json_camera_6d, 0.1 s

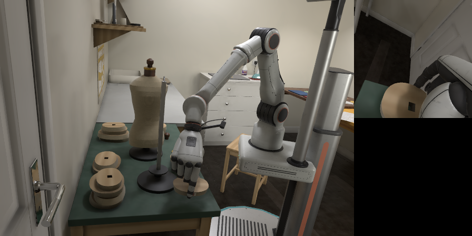R 52 243 962, -9 93 36, -13 35 -93, 61, tips 22 10 177, 21 121 178, 9 64 89, -14 61 80, -31 59 73. Base. Camera 608, 8 -94 -32
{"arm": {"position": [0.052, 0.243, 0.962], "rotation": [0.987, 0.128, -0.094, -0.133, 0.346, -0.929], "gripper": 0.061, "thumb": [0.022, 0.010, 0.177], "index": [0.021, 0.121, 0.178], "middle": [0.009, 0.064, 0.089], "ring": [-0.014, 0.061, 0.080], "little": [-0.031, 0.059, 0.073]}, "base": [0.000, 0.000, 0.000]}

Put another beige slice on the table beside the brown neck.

{"arm": {"position": [0.064, 0.275, 0.977], "rotation": [0.994, 0.096, -0.049, -0.078, 0.324, -0.943], "gripper": 0.046, "thumb": [0.024, 0.054, 0.170], "index": [0.025, 0.079, 0.171], "middle": [0.009, 0.064, 0.089], "ring": [-0.015, 0.062, 0.079], "little": [-0.030, 0.059, 0.073]}, "base": [0.000, 0.000, 0.000]}
